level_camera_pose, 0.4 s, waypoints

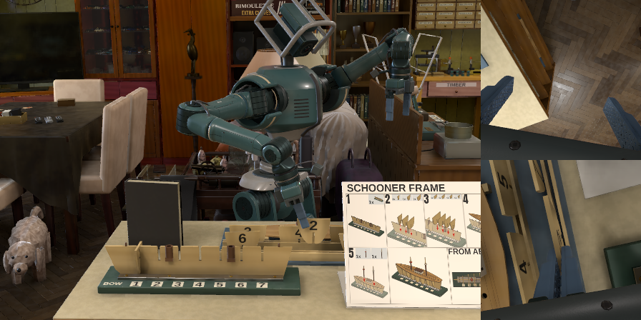R 161 552 1477, 34 94 -2, -7 0 -100, 4. L 518 350 1942, 0 100 0, 64 0 77, 110. Base. Camera 667, 0 25 97, 100 2 0
R540638619534594498493500400004 L629587736500600500564500577110 B500500500

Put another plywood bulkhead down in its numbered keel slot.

R533626617534594495482501402000 L629587735
